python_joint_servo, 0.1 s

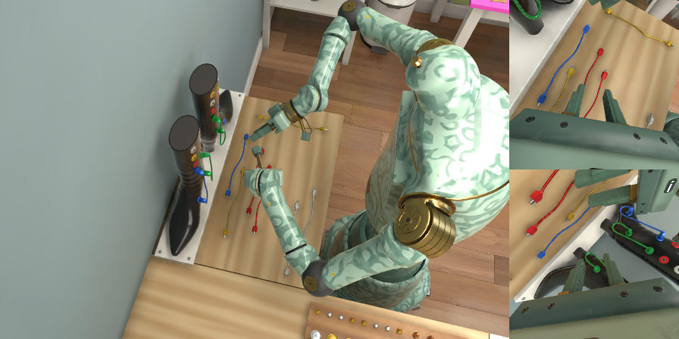R joints 82 44 -104 121 29 -60 -36, 509 -88 160, 70 39 -60, 7 80 60, 34. L joints 41 20 -50 97 79 -87 1, 469 0 80, 13 -55 -82, -97 -24 1, 34. Torso joints 340. Base. Camera 348 730 1459, 9 -47 -88, -97 -22 2
right.servo_j([1.426, 0.766, -1.819, 2.115, 0.505, -1.051, -0.627])
right.gripper.move(0.034)
left.servo_j([0.724, 0.342, -0.873, 1.694, 1.380, -1.511, 0.009])
left.gripper.move(0.034)
torso.move(0.340)
base.move(0.000, 0.000, 0.000)

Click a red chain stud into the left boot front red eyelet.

right.servo_j([1.510, 0.846, -1.969, 2.150, 0.361, -0.918, -0.974])
left.servo_j([0.799, 0.186, -0.921, 1.494, 1.383, -1.484, -0.123])
